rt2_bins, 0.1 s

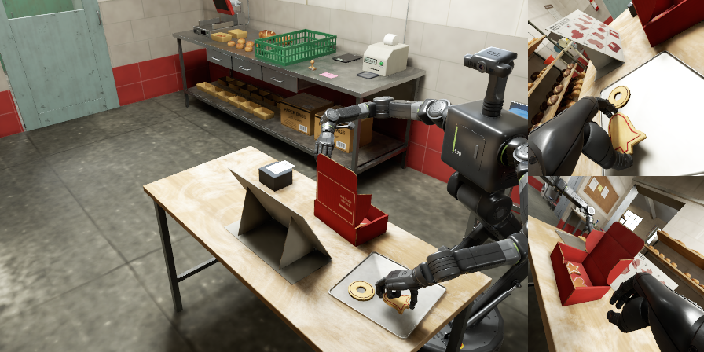R 490 -335 973, 22 36 -91, 48 77 42, 10, tips 15 34 124, 21 59 125, 4 59 125, -12 60 121, -27 62 110. L 581 364 875, 1 -1 -100, -61 79 -2, 78, tips 15 -1 124, 24 -95 126, 6 -94 126, -10 -42 56, -22 -42 51. Base. Camera 1229 1161 1879, -25 -83 -50, -95 31 -4

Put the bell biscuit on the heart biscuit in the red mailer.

0 128 128 128 128 128 128 231 128 128 128 128 128 128 128 128 128 128 128 128 128 128 128 128 128 128 128 128 128 86 128 128 128 128 128 128 128 128 128 128 128 128 128 128 128 128 128 128
